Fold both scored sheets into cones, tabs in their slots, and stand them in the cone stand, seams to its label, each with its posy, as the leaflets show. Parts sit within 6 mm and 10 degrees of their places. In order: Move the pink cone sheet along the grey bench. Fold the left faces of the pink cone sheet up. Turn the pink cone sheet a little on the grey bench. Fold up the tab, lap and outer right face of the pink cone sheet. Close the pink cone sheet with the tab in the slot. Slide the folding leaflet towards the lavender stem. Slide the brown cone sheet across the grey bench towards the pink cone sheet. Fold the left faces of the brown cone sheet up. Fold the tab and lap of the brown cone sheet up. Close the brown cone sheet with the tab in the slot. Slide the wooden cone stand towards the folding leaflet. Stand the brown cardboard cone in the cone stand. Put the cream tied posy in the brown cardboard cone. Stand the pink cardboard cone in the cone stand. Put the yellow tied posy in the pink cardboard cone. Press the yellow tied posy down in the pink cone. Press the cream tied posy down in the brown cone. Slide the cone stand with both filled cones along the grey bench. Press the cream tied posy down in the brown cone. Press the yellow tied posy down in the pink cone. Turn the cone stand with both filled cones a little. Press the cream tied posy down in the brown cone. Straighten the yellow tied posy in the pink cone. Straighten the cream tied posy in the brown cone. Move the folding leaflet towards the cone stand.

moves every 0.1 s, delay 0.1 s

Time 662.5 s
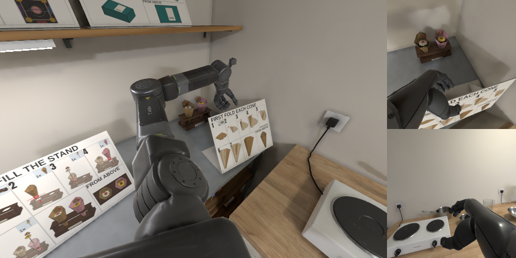C536 R615559169516558580590459512063t515508625i524585625m506585625r490541566l478539560e517552093 L551585421568573495545453424046t515484625i521423626m504422625r487422622l472420610e465548360 E575536

hold
hold
L509508499
L517516499
L521520499
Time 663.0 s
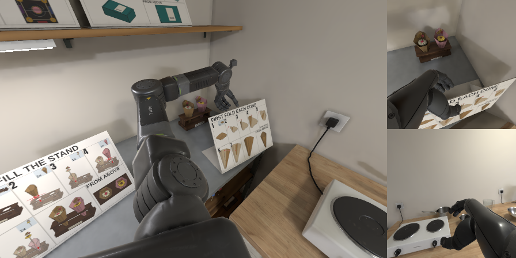C536 R615559169516558580590459512063t515508625i524585625m506585625r490541566l478539560e517552093 L554588421568573495545453424046t515484625i521423626m504422625r487422622l472420610e467549361 E575536

L519518499
L517515498
L513512499
L507507499
hold
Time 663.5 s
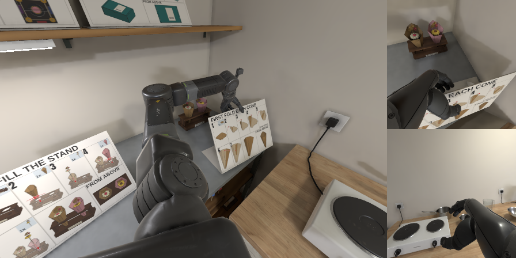C536 R615559169516558580590459512063t515508625i524585625m506585625r490541566l478539560e517552093 L561596421568573495545453424046t515484625i521423626m504422625r487422622l472420610e472553363 E575536

hold
L501499500t500497500i500503500m500503500r500503500l500501500
Lt500495500i500505500m500505500r500505500l500504500
Lt500495500i500505500m500505500r500505500
Lt500495500i500505500m500505500r500505500l500504500
Lt500495500i500506500m500505500r500505500l500504500
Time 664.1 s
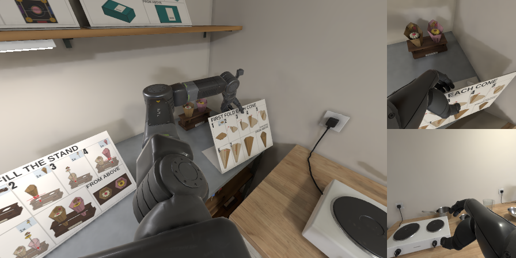C536 R615559169516558580590459512063t515508625i524585625m506585625r490541566l478539560e517552093 L561596421568573495545453424037t515479625i521428626m504427625r487427622l472423610e472553363 E575536

Lt500495500i500506500m500505500r500505500l500504500
Lt500495500i500506500m500505500r500505500l500504500
Lt500495500i500506500m500505500r500505500l500505500
Lt500495500i500506500m500505500r500505500l500505500
Lt500495500i500506500m500505500r500505500l500505500
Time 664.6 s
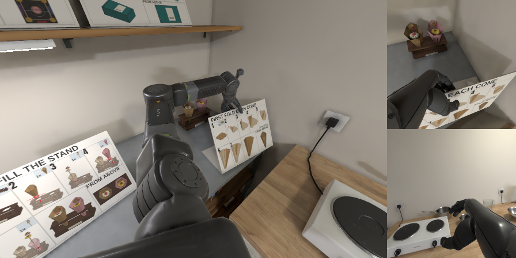C536 R615559169516558580590459512063t515508625i524585625m506585625r490541566l478539560e517552093 L561596421568573495545453424020t515472625i521438626m504435625r488435622l472430610e472553363 E575536

Lt500495500i500506500m500505500r500505500l500506500
Lt500495500i500506500m500505500r500505500l500506500
Lt499495500i500506500m500505500r500505500l501506500
Lt499494500i500506500m500505500r500505500l501506500
Lt500494500i500501499m500505500r500505500l500506500
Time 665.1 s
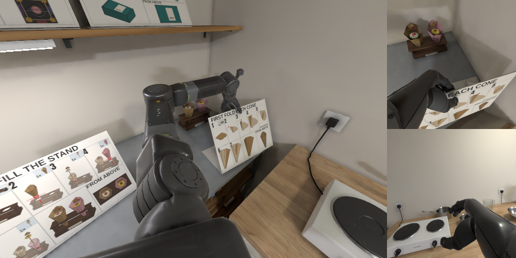C536 R615559169516558580590459512063t515508625i524585625m506585625r490541566l478539560e517552093 L561596421568573495545453424005t515464625i521445626m504443626r487443622l472439610e472553363 E575536

Lt500494500m500506500r500505500l500506500
Lt501492497i500508498m500502499r500508500l500508500
Lt503478490i499517494m500505496r501504498l500507499
Lt505466481i498523490m500508494r501507497
Lt505462478i497522489m500508495r501507497l501503499
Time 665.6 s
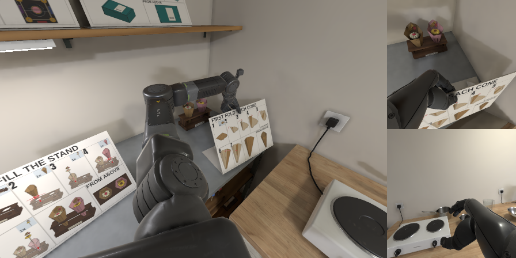C536 R615559169516558580590459512063t515508625i524585625m506585625r490541566l478539560e517552093 L561596420568573495545453424000t515461625i522449626m504448624r487449622l472449610e472553363 E575536

Lt505462478i497523488r501505498
Lr501506497l502502499
hold
Lt505463479
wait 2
L501495499
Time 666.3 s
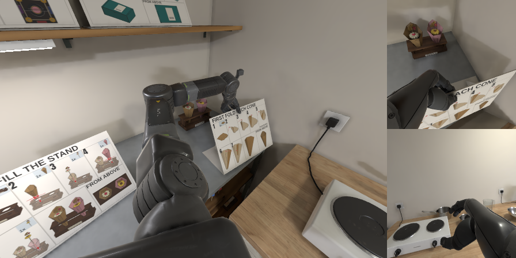C536 R615559169516558580590459512063t515508625i524585625m506585625r490541566l478539560e517552093 L561596421568573496545453424000t515460624i521449626m503448624r487449622l472450609e472553363 E575536

L500492499
L497489498
L494488497
L495490497
Li497524488m501507497l501500500
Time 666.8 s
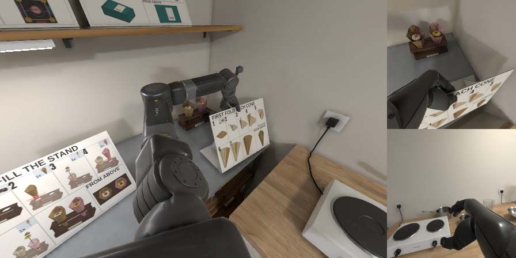C536 R615559169516558580590459512063t515508625i524585625m506585625r490541566l478539560e517552093 L559592420568573496545453424000t515460624i521448626m503448624r487450622l473451609e470551362 E575536

hold
hold
Lr502506497l499500500
Lm501506497l500501500
L497498499
L491497497
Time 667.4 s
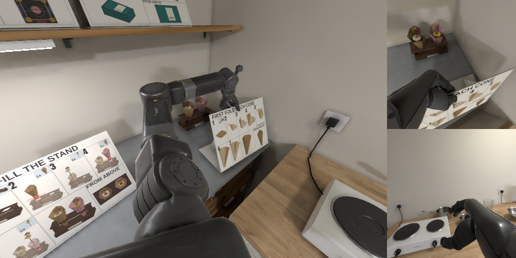C536 R615559169516558580590459512063t515508625i524585625m506585625r490541566l478539560e517552093 L559592420568573495545453424000t515460624i522448626m504448624r488450622l472451609e470551362 E575536

L481496495
L472495493
L465495492
L462494492500500499500e467481483
L460495493
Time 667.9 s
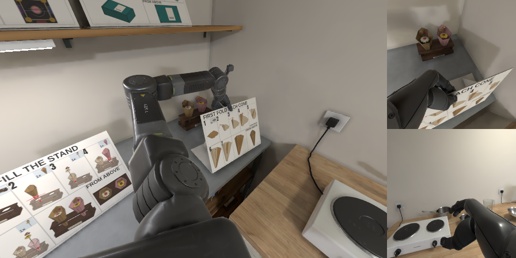C536 R615559169516558580590459512063t515508625i524585625m506585625r490541566l478539560e517552093 L544590417568573496545453424000t515460624i522448626m504448624r488450622l473451609e457542356 E575536

L459496495
L460498496
R502500499 L460498497500500499500
L459498497
L459498497
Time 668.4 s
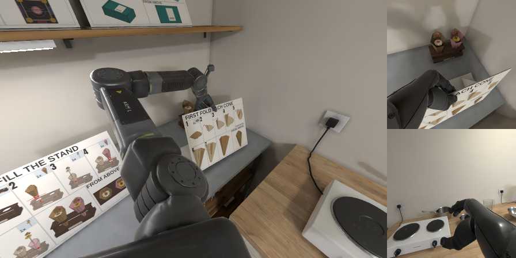C536 R615559169516558580590459512063t515508625i524585625m506585625r490541566l478539560e517553093 L523590416569572496545453424000t515460624i522448626m504448624r488450621l473451609e442536346 E575536

L459498497500501500500
L459498497
L460498498
L460498497t504463479i497525487m500505498r500505498l500501500
L460499497
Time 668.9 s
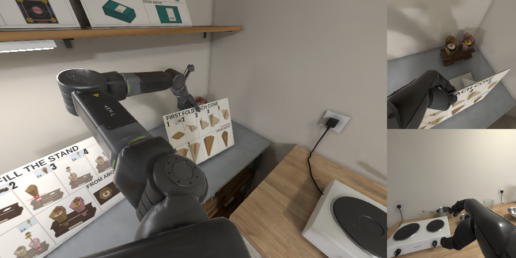C536 R615559169516558580590459512063t515508625i524585625m506585625r490541566l478539560e518553093 L502590415569572496544453424000t515460624i521448626m504448624r488450621l473451609e432535335 E575536

L460501497
L463503497
L467504497r502506497e486511484
L474504498
L481503498
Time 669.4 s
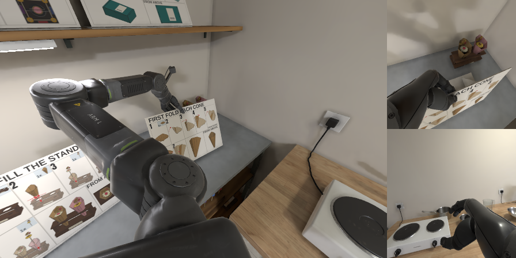C536 R615559169516558580590459512063t515508625i524585625m506585625r490541566l478539560e518553093 L484592414569572496544453424000t515460624i521448626m504448624r488450621l472451609e424539327 E575536

L489503498
L495505499r501505497l501501499
L500506500
L501506500
L502504500
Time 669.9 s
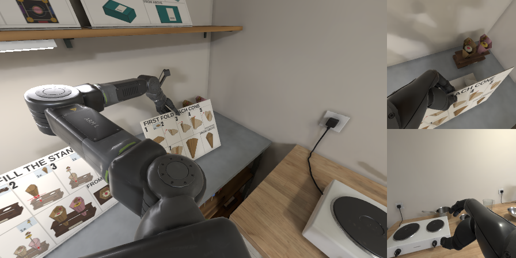C536 R615559169516558580590459512063t515508625i524585625m506585625r490541566l478539560e518552093 L480595414570572496544453423000t515460624i521449626m504448625r488450621l473451609e423540326 E575536

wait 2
L501499499r500504498l501501500
hold
Lt502471486i498519491m501503498r500503498
Lt501490497i499507498m500501500r501501499l500500499
Lt500501500i500499500m500499500r501500500l500499500
Lt500501500r500499500l500498500
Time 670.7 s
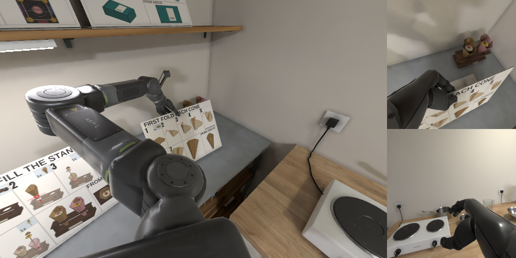C536 R615559169516558580590459512063t515508625i524585625m506585625r490541566l478539560e518553093 L480595414569572496544453424000t515462625i521448626m504448625r488449621l473451609e423540326 E575536

Lt500501500i500495501m500498500r500498500l500498500
Lt500500499i500496500m500497500r500497500l500497500
Lt500503499i500491500m500494500r500492500l499493500
Lt500510499i500485498m500489500r500488500l499486501
Lt500515500i500477496m500485501r500484501l499484501
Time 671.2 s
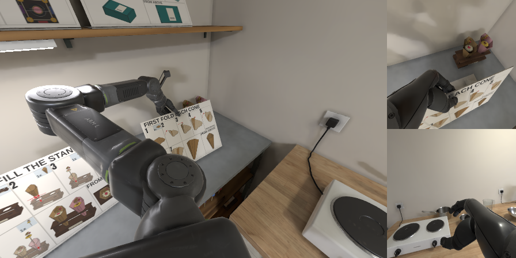C536 R615559169516558580590459512063t515508625i524585625m506585625r490541566l478539560e518553093 L480595414569572496544453424012t515467624i521440626m504441625r488441621l472442609e423540326 E575536

Lt500517500i500474495m500484501r500483501l500482501
Lt500512500i500485500m500486500l500487500
Li500497502r499491500l501488499
L501500500i500504503m500496500
hold
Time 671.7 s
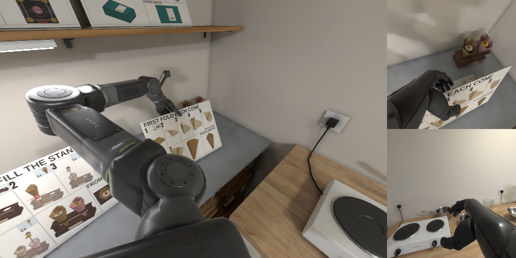C536 R615559169516558580590459512063t515508625i524585625m506585625r490541566l478539560e518553093 L480595414569572496544453424049t515484624i521420625m504422625r487422622l472420609e423540326 E575536

hold
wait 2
L497494500
L492489500
L486483500
L484481500t500501500i500499500m500499500r500499500l500499500
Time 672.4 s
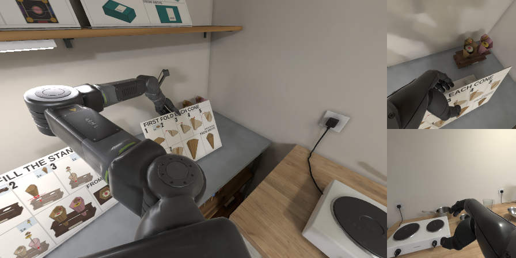C536 R615559169516558580590459512063t515508625i524585625m506585625r490541566l478539560e518553093 L478593414569572496544453424048t515485624i521422626m504422625r487421622l473419609e422540325 E575536

L482479500
L482477499
L491473492
L501469483500501500500
L514471475500503500500
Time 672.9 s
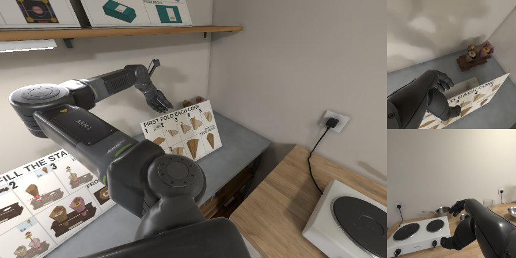C536 R615559169516558580590459512063t515508625i524585625m506585625r490541566l478539560e518552093 L471581412569572496544453424050t515486624i521421626m504421625r487420622l473418609e421536320 E575536

L523475470500505500500e493496483
L528478469500506500500e492511489
L528479470500506500500e493520495
L525481474500505500500e495516497
L523483476500505500500e497515500
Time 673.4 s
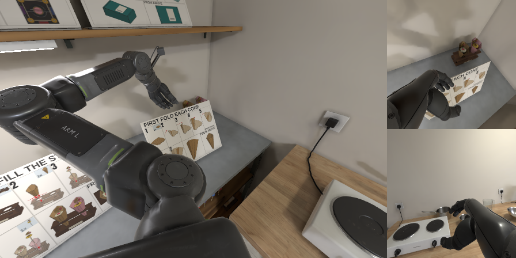C536 R615559169516557580590459512063t515508625i524585625m506585625r490541566l478539560e518553093 L481569397569572491538454420050t515486624i521421626m504421625r487420622l473418609e418540315 E575536

L520485480499505500500e499517505
L516489485e500518507
L509493492500502500500
hold
hold
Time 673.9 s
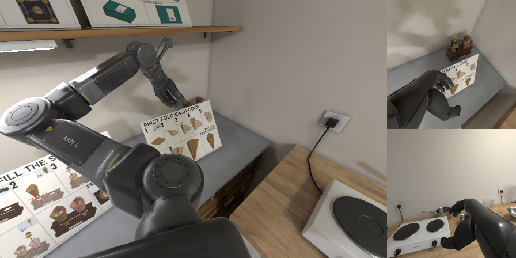C536 R615560169516558580590459512063t515508625i524585625m506585625r490541566l478539560e518553093 L488564389568572487534454418050t515486624i521421626m504421625r487420622l473418609e417545317 E575536

hold
L502500500
hold
hold
hold
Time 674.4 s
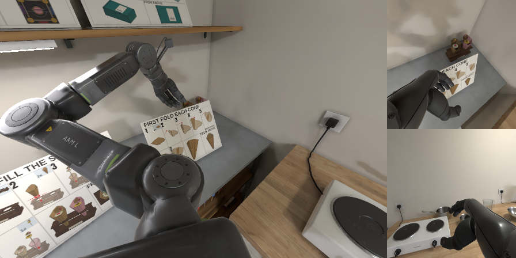C536 R615559169516558580590459512063t515508625i524585625m506585625r490541566l478539560e518553093 L488564389568572487534454418050t515486624i521421626m504421625r487420622l473418609e417545317 E575536

hold
hold
hold
hold
hold
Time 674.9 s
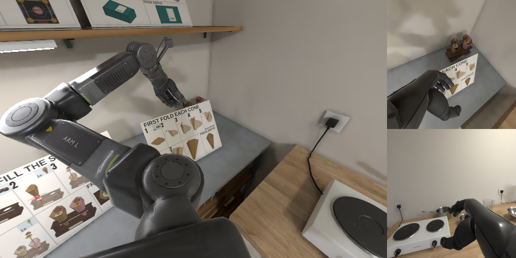C536 R615559169516558580590459512063t515508625i524585625m506585625r490541566l478539560e518553093 L488564389568572487534454418050t515486624i521421626m504421625r487420622l473418609e417545317 E575536

done
